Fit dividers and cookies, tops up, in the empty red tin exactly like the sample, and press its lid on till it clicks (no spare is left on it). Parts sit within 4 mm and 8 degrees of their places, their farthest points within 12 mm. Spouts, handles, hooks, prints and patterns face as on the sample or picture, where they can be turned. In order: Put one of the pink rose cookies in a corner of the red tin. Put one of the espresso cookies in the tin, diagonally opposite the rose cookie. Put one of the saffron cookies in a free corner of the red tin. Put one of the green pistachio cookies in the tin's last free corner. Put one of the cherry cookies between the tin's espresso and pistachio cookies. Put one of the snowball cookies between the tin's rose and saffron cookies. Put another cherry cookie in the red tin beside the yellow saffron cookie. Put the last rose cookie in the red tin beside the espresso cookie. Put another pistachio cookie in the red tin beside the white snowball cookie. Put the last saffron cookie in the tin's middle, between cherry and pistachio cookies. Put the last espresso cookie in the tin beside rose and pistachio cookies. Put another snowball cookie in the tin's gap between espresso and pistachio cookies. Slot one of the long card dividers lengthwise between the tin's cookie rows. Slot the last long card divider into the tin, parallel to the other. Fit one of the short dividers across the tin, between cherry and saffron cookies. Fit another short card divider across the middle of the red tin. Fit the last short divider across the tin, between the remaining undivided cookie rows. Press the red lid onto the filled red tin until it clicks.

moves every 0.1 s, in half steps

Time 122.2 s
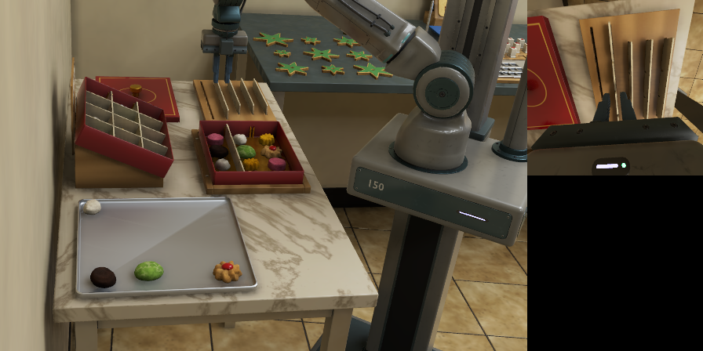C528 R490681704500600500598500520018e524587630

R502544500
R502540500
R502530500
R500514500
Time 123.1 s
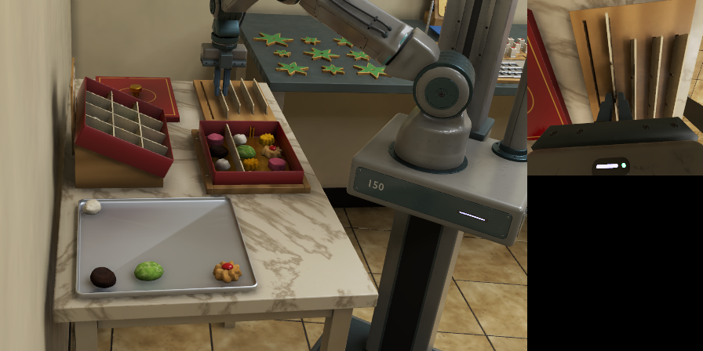C528 R491689704500600500598500520010e522591632

hold
R500500498500500500497
hold
hold
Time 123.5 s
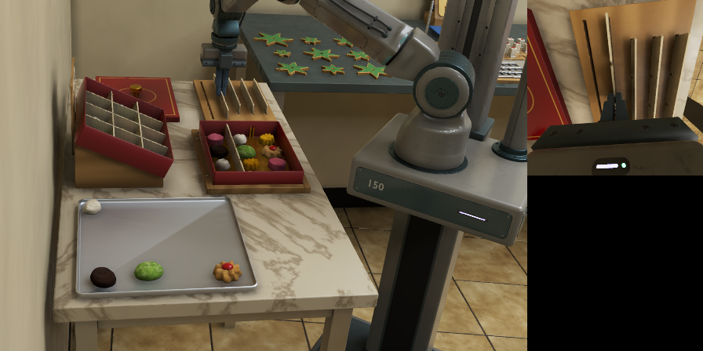C528 R490689704500600500598500520002e522591632

hold
R500482500
R502462500
R504436492
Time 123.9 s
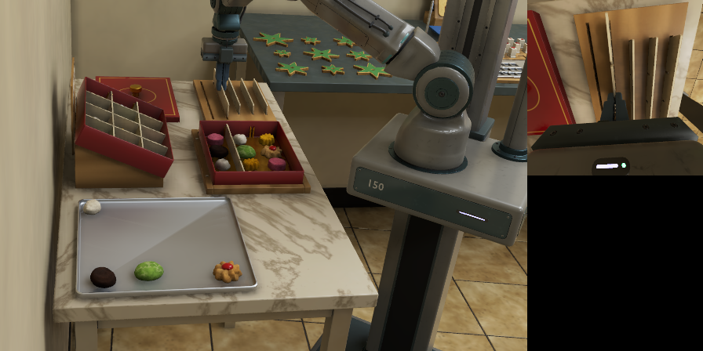C528 R491684704500600500598500520002e523589631

R509422478
R518430447
R529450421
R537474403e523440419
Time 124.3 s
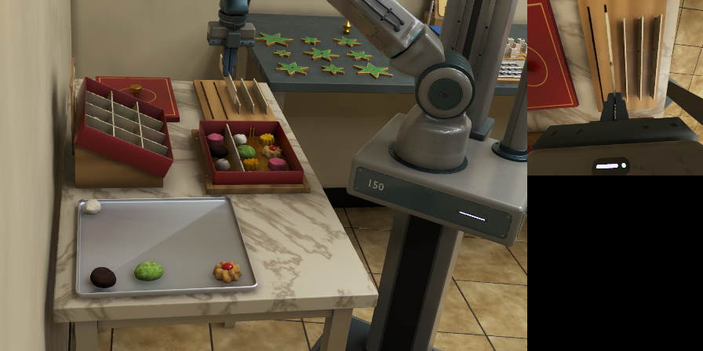C528 R495671691499600501598500520002e528576621

R539488399e525448419
R539498397498500498500
R539500397
R541500397
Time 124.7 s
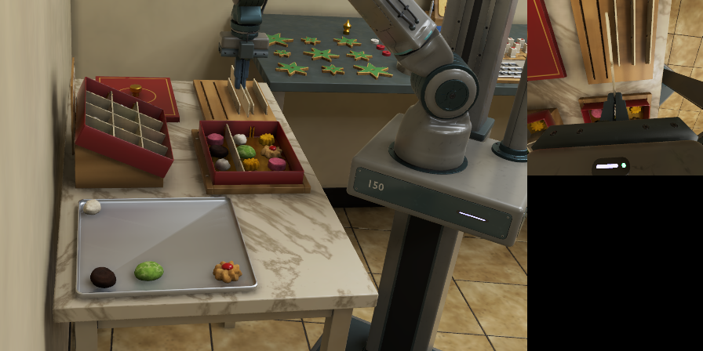C528 R503670669500600500598500520002e535565604

R541500397
R539500397
R539500399
R537500403
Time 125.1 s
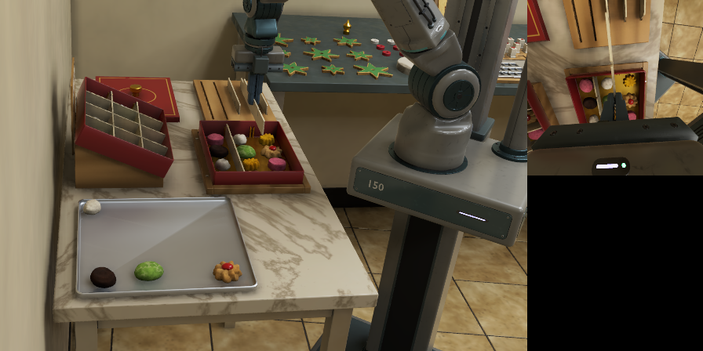C528 R512670647500600500598500520002e545555591

R533500413
R524500437
R515500461
R505500482
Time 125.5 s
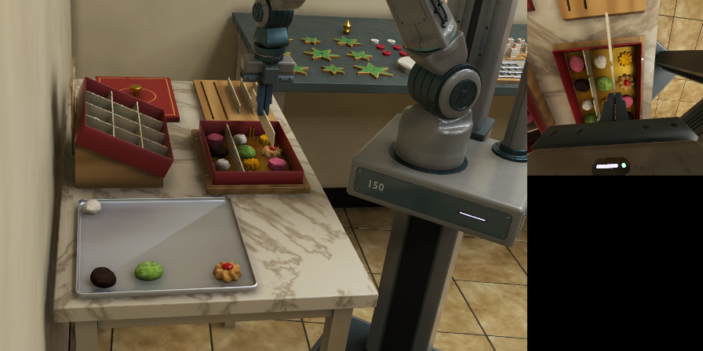C528 R516670635500600500598500520002e554551584

R502500492
hold
hold
hold
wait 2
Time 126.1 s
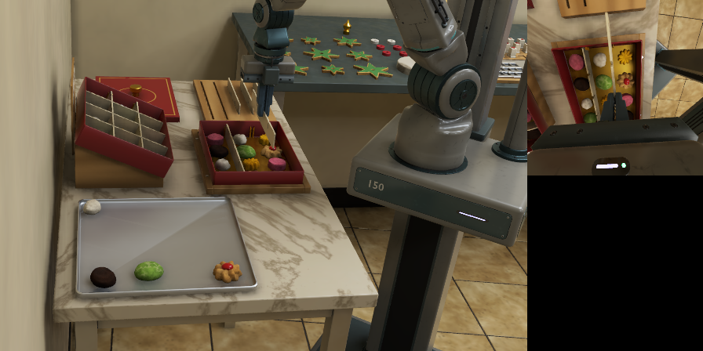C528 R516670634500600500598500520002e554550584

R503508484504500502500e501502482
R507518468506500502500
R507528462506500502500
R505532470504500500500
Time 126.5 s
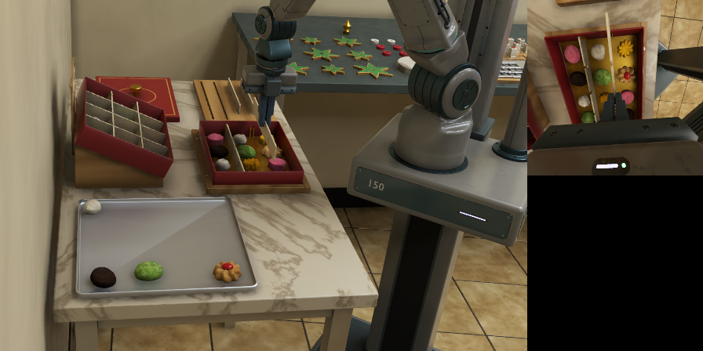C528 R517675628499600503598500520002e555551579

R503528484502500500500
R502522494
R502514498
R502510494
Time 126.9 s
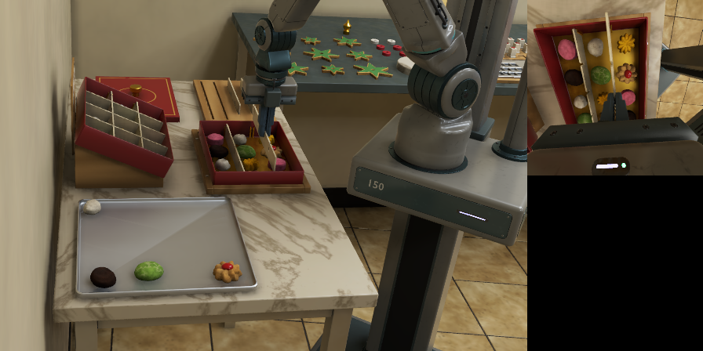C528 R518679627499600504598500520002e552553579

R500512496
R500518500498500500500
R498528502494500498500
R500534504492500498500
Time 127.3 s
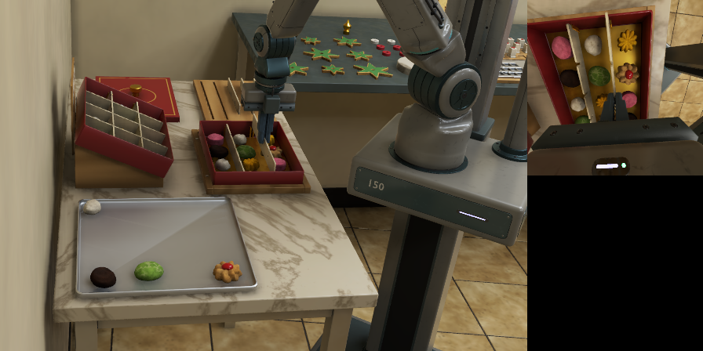C528 R517684626500600501598500520002e549555581

R500536504
R500532502
R500520500
R500508500
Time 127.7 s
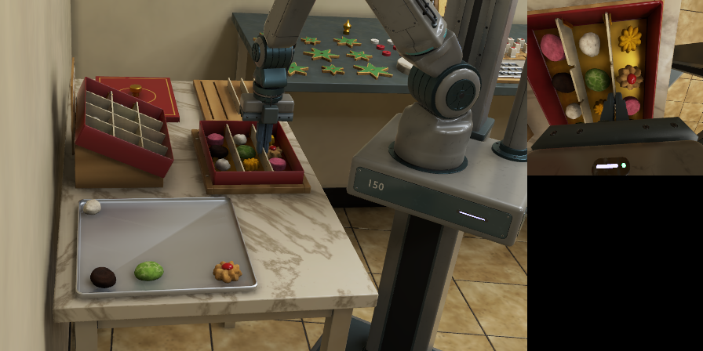C528 R517689627500600500598500520002e543558584

hold
hold
R502500500500500500516
R500498498
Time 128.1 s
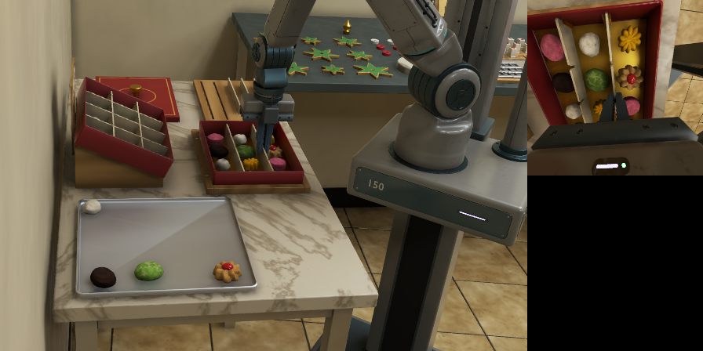C528 R518689627500600500598501520017e543558584

R500484498
R498466504
R495450524
R490444546
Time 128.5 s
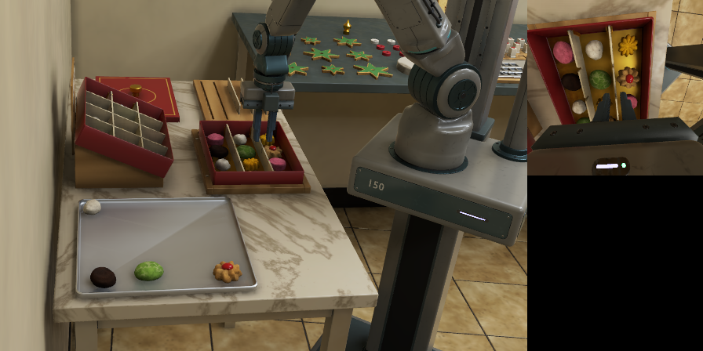C528 R517681630499600500598501520018e547555583

R480460575
R475480595
R473494605
R475498605
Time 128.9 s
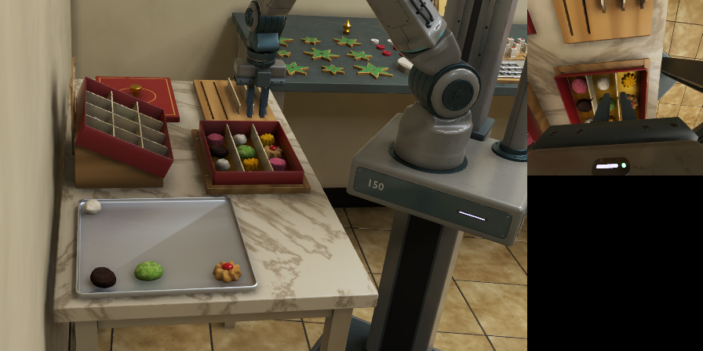C528 R512677650500600500598500520018e543557592

R475500603
R473500605
R473500605
R473500605e464544565
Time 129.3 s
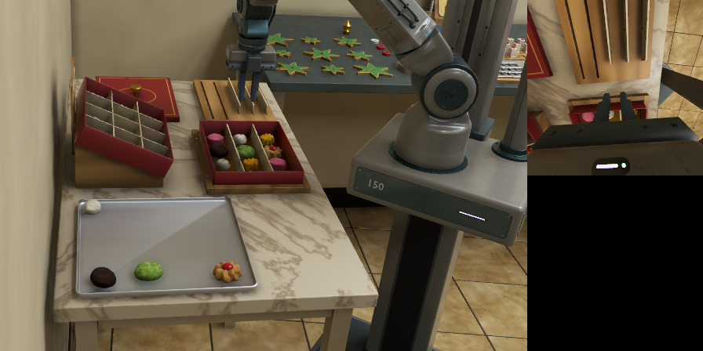C528 R507677673500600500598500520018e534564606

R473500605e468548565
R473500603e474548569
R477500597e480544569
R479500587500500502500e484542565
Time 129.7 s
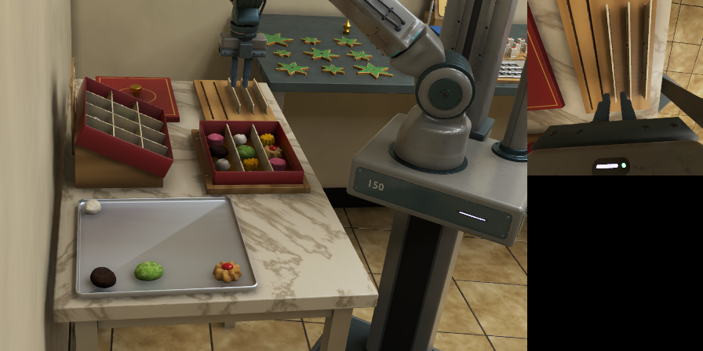C528 R501677694500600499598500520018e529575620

R484500563
R491500538
R497500518
R498500508
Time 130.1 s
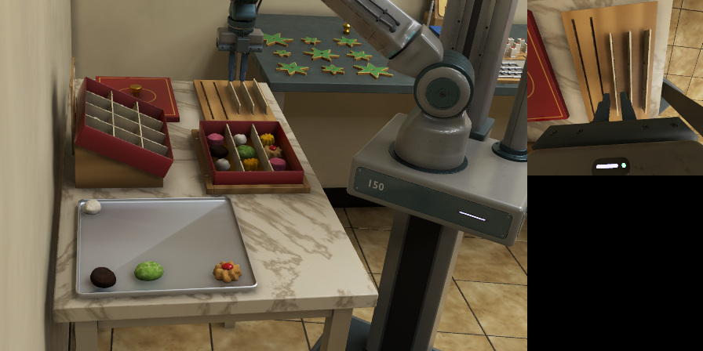C528 R500677702500600499598501520018e527580628

hold
hold
hold
R500512502
R500526504
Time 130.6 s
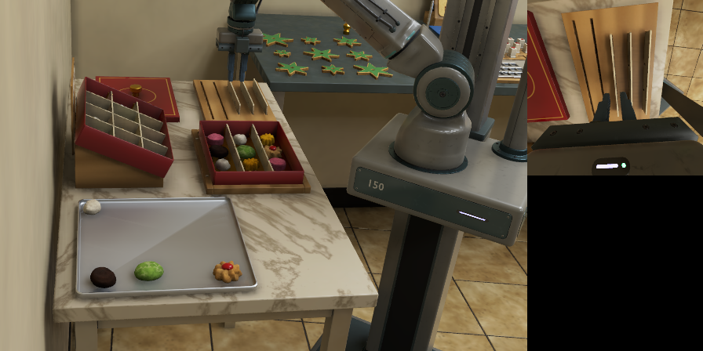C528 R500678702499600500598501520018e527580628

R500540502500500498500
R500546500
R500540500
R502530502
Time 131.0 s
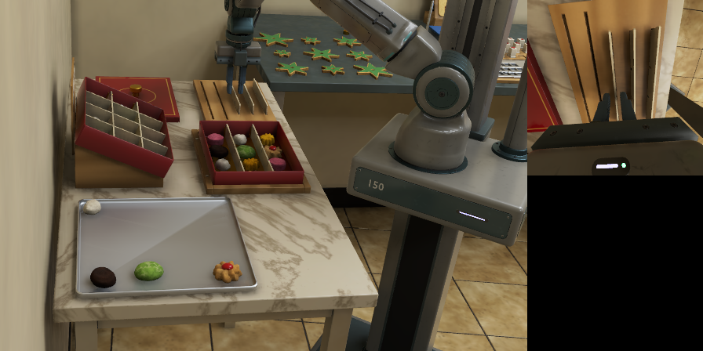C528 R499687703500600499598500520018e525585630

R500516500
R500506500
hold
R502498500500500500492
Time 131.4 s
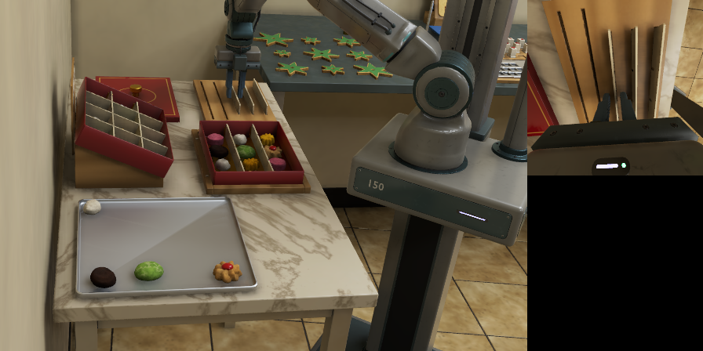C528 R499689703500600500598500520018e525586631

hold
R500500500500500500495
R500500500500500500496
R500500500500500500497
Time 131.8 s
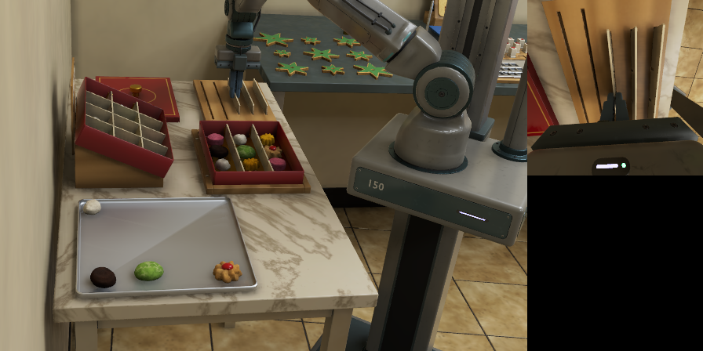C528 R500689703500600500598500520002e525586631

hold
hold
R500500500500500500497
hold
hold
